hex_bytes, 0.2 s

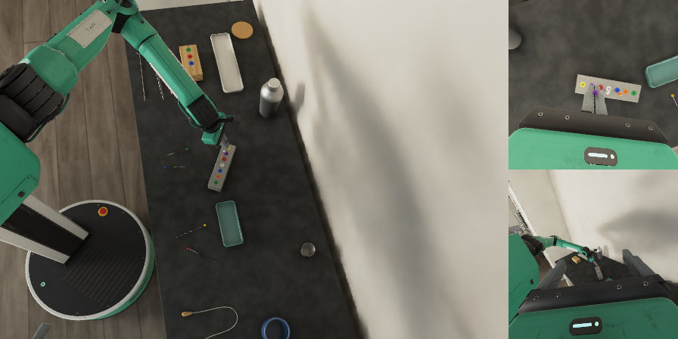R -226 687 -44, 43 7 90, 90 1 -43, 110. L 10 1178 572, 37 92 -10, -28 1 -96, 0. Camera 2152, 9 92 38, 100 -10 0

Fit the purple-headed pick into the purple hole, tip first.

7FF8048028008008000007D57FF86E800800800FFF
